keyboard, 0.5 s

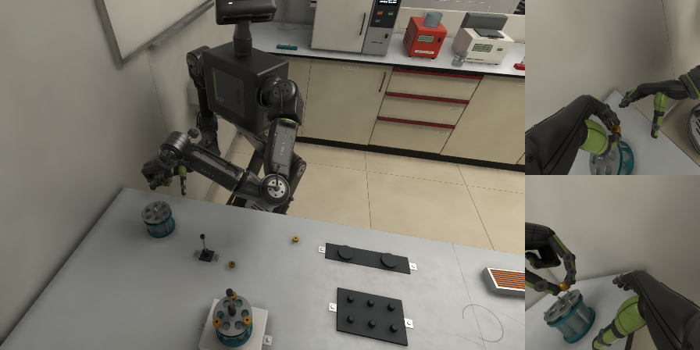R -334 768 737, -19 37 -91, -98 -16 14, 96, tips 15 -12 123, 21 106 124, 4 106 125, -13 107 122, -28 104 102. L -315 681 686, 0 100 1, 90 0 -43, 10, tips 15 -35 124, 24 -60 125, 6 -59 125, -10 -41 57, -22 -41 52. Base. Camera 824, 1 69 73, 100 -1 0

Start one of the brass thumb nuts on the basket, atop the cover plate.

L> d2 s21 q35 x10 little 0 -1 -1
